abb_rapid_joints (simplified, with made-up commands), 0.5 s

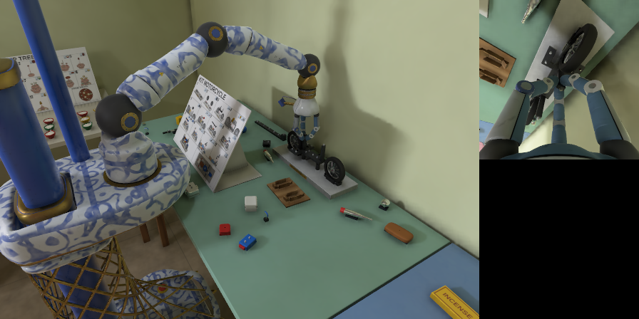R joints -17 62 -38 63 33 65 -19, 659 -27 112, 0 -5 -100, 100 1 0, 5, tips 0 -9 146, 10 5 146, -9 5 146. Torso joints 573. Base. Camera -29 -804 674, 40 74 -54, 87 -49 -3
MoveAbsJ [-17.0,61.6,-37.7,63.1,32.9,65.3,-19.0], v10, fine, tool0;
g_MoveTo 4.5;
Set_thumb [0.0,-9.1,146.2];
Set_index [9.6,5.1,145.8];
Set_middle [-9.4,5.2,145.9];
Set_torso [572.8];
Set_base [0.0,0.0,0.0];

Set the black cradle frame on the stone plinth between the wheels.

MoveAbsJ [-16.2,62.3,-37.3,62.4,33.1,65.5,-19.3], v10, fine, tool0;
g_MoveTo 0.0;
Set_thumb [0.0,-1.8,142.7];
Set_index [-2.3,-1.8,139.4];
Set_middle [2.4,-0.7,139.2];
